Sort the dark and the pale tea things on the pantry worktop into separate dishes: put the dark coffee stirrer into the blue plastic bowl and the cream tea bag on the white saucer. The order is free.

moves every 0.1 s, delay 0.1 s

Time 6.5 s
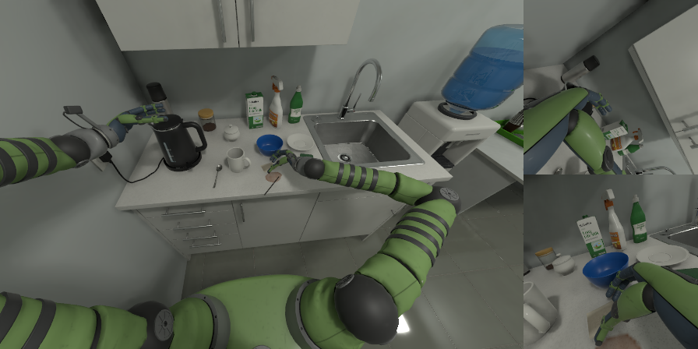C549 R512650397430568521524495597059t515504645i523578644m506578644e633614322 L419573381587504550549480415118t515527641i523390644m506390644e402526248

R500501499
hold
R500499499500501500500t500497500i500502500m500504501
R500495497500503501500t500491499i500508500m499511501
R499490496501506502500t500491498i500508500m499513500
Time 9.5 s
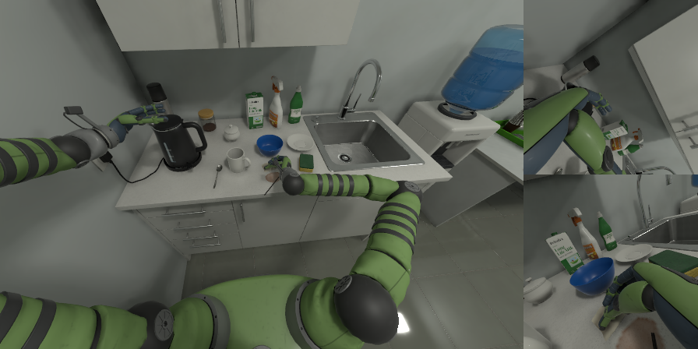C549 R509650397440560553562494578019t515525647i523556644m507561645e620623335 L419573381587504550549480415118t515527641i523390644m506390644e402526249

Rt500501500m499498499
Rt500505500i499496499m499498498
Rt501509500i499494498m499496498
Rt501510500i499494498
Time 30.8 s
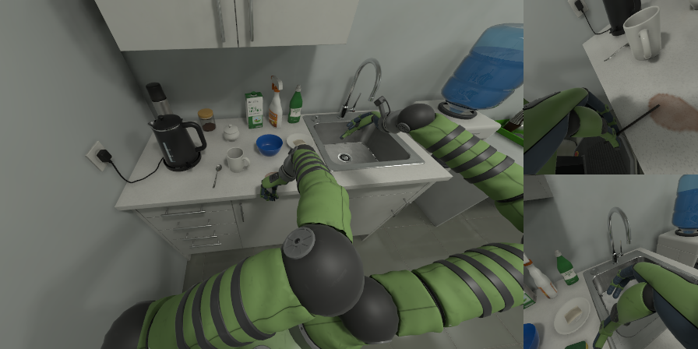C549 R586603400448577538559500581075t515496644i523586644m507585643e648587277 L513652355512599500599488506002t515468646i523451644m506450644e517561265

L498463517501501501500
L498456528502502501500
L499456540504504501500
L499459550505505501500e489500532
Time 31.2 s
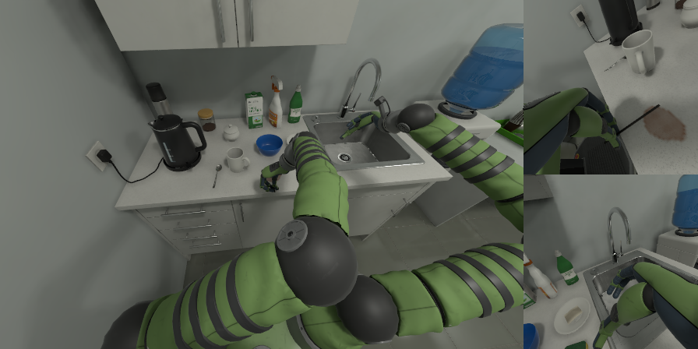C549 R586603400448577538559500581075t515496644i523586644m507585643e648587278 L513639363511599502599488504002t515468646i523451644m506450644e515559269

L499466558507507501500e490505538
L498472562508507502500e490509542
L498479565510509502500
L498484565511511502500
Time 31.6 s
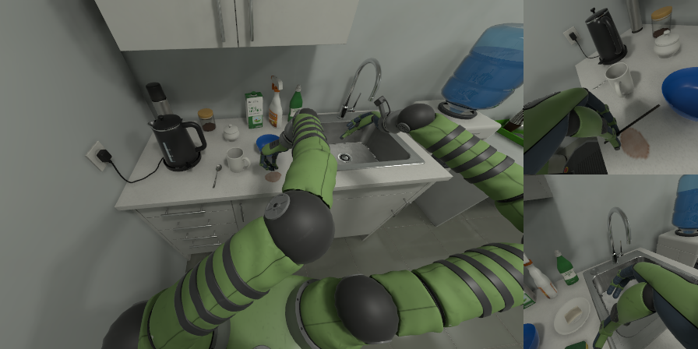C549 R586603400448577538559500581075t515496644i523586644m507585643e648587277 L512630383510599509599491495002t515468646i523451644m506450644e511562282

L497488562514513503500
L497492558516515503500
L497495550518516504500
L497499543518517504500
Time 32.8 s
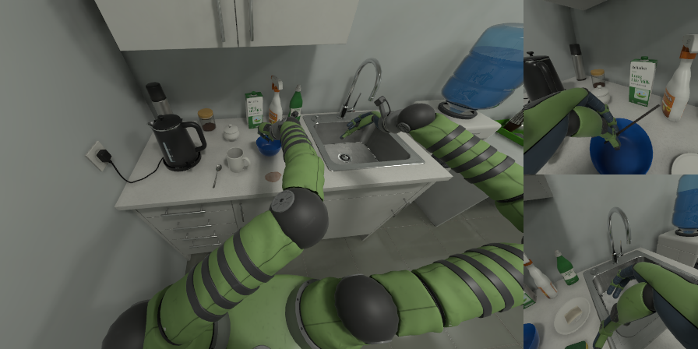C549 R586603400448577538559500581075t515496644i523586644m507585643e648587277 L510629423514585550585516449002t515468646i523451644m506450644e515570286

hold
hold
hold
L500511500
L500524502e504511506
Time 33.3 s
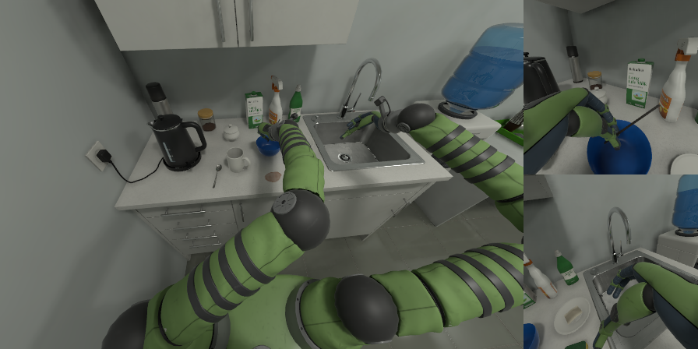C549 R586603400448577538559500581075t515496644i523586644m507585643e648587277 L510629423514585551584517448002t515468646i523451644m506450644e515570286

L500536503e504515510
L500539504501501500500e504516510
L500537502
L500530501
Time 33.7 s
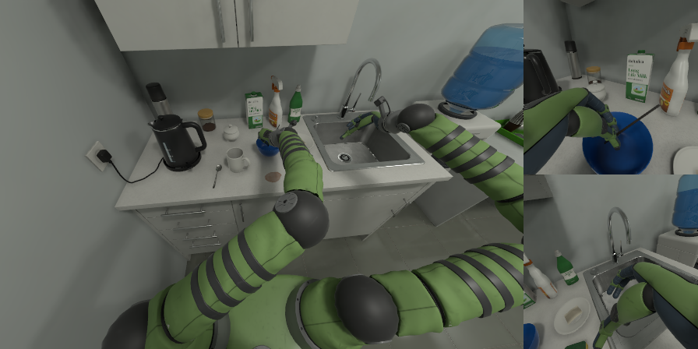C549 R586603400448577538559500581075t515496644i523586644m507585643e648587277 L510640424514585552584518448002t515468646i523451644m506450644e517575289

L500518500
hold
hold
L499500499
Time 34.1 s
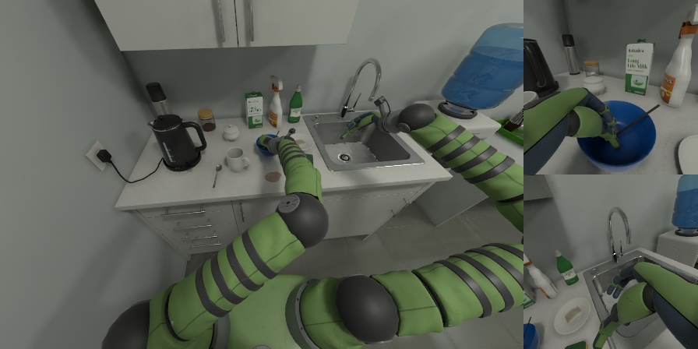C549 R586603400448577538559500581075t515496644i523586644m507585643e648587277 L510647425514584552583518448002t515468646i523451644m506450644e518578289

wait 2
Lt500498500i500502499m500502499
Lt501500500i500501500m500501500
Lt500501500i500499500m500499500
Lt500501500i500498500m500498500
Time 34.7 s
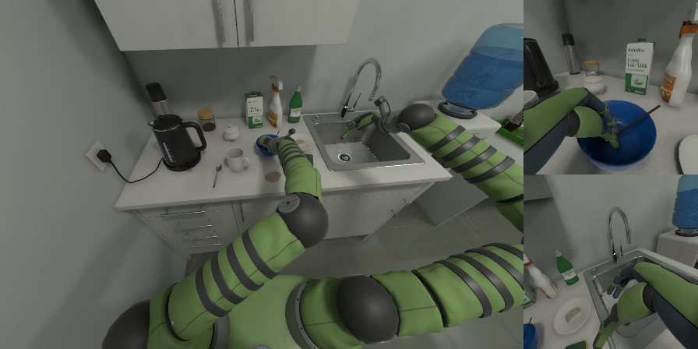C549 R586603400448577538559500581075t515496644i523586644m507585643e648587277 L510647425515584552583518448004t515469646i523450645m506450644e518578290

Lt500502501i500497500m500497500
Lt500503501i500497500m500497500
Lt500505500i500495500m500495500
Lt500503499i500496499
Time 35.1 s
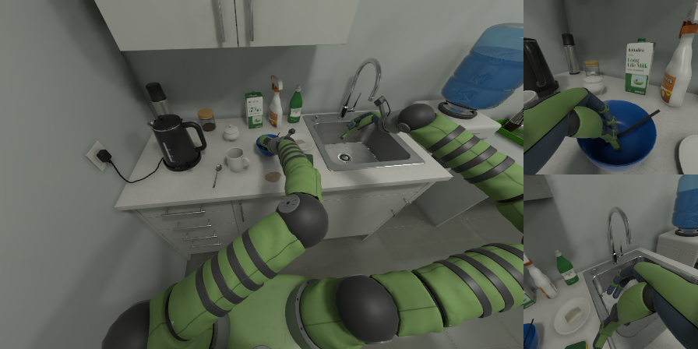C549 R586603400448577538559500581075t515496644i523586644m507585643e648587277 L510647425515584552583518448010t515471647i523447645m506446644e518578290

hold
hold
Lt500501500
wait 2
L499488500t500506500i500495500m500496499
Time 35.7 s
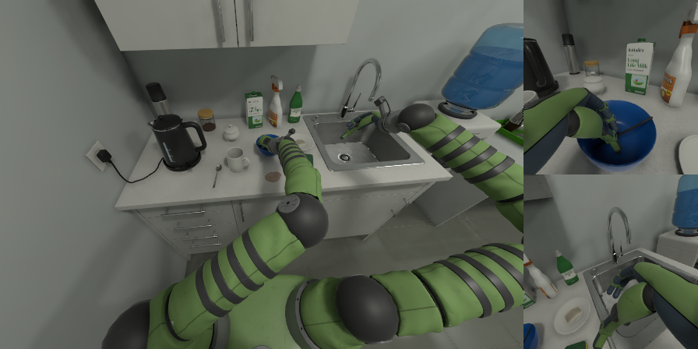C549 R586603400448577538559500581075t515496644i523586644m507585643e648587277 L510647425515584552583518448016t515474646i523443644m506443644e518578290

L499477501t500511500i500490500m500490499e492486501
L499462501t500516500i500485500m500485500
L497453499t500518499i500484500m500484500
L494447493500502499500t500518498i500483500m500483500
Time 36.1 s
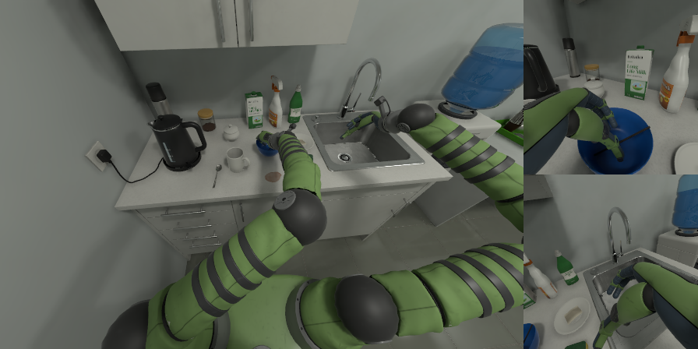C549 R586603400448577538559500581075t515496644i523586644m507585643e648587277 L510637425515584552583518448048t515490646i523428644m506428644e515572289

L490445484500505497500t500514498i500487500m500487500
L484449471499509495500
L478456460499512494500
L474464452499514493500
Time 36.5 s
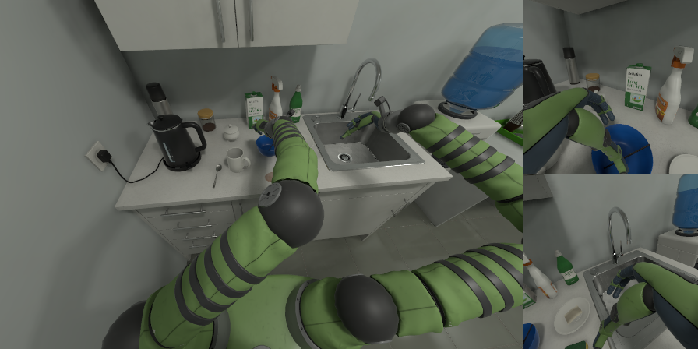C549 R586603400448577538559500581075t515496644i523586644m507585643e648587277 L507621418522584550580514441074t515504644i523415644m506415644e507556281

L472470448500516492500
L471474447500517491500
L471476446499517491500
L471478447499516492500
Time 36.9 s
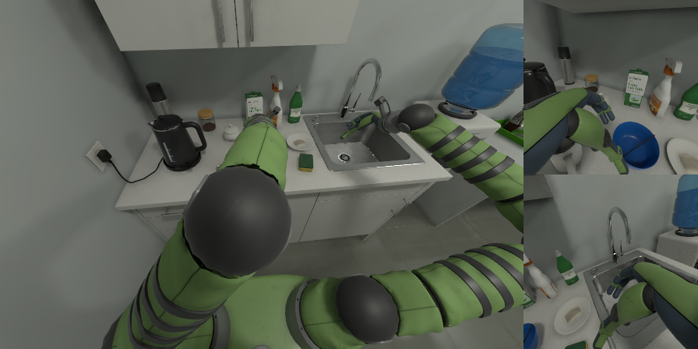C549 R587603400448577538559500581075t515496644i523586644m507585643e648587277 L498611401539581544569507427074t515504644i523415644m506415644e487535268

L473479449499516492500
L476482455499514493500
L480485463499512494500
L487490476
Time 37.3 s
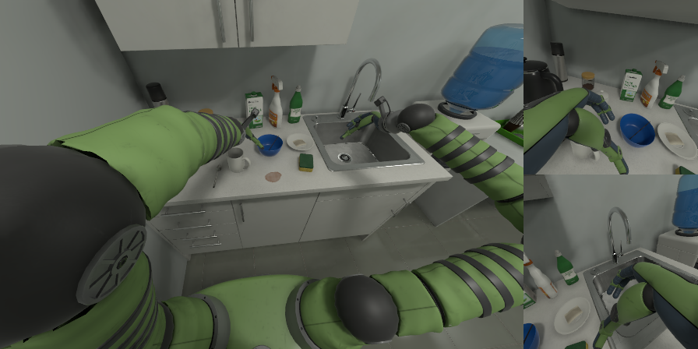C549 R587603400448577538559500581075t515496644i523586644m507585643e648587278 L492605386552577536556501417074t515504644i523415644m506415644e461522259

L493494487500504498500
hold
L499499498
hold
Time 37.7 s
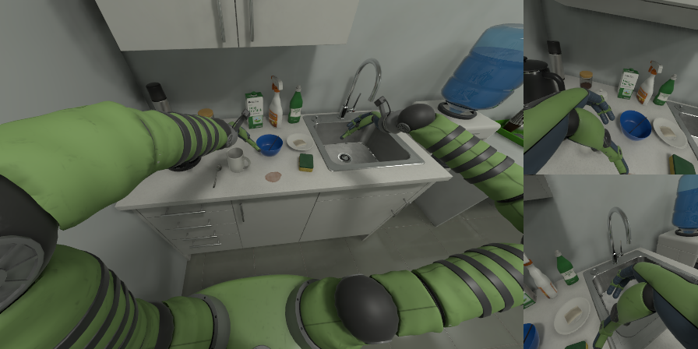C549 R587603400448577538559500581075t515496644i523586644m507585643e648587277 L490603383554577534553500415074t515504644i523415644m506415644e454521257

hold
hold
hold
hold
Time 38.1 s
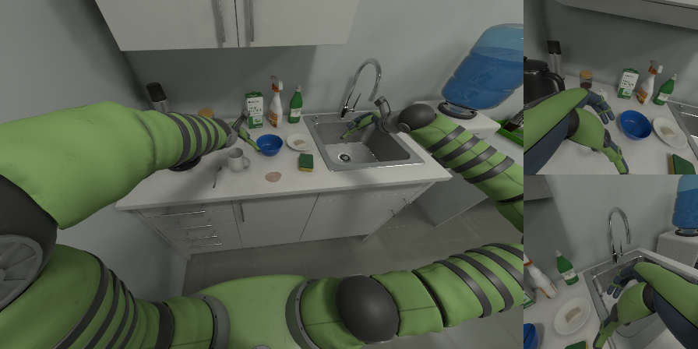C549 R587603400448577538559500581075t515496644i523586644m507585643e648587277 L490604383554577534553500415074t515504644i523415644m506415644e454521257

hold
hold
hold
hold
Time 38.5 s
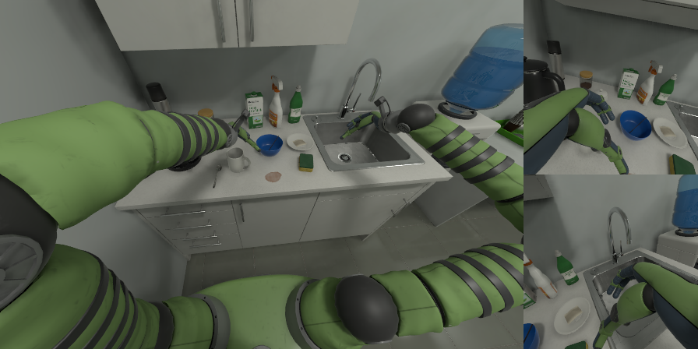C549 R587603400448577538559500581075t515496644i523586644m507585643e648587277 L490604383554577534553500415074t515504644i523415644m506415644e454521257

done
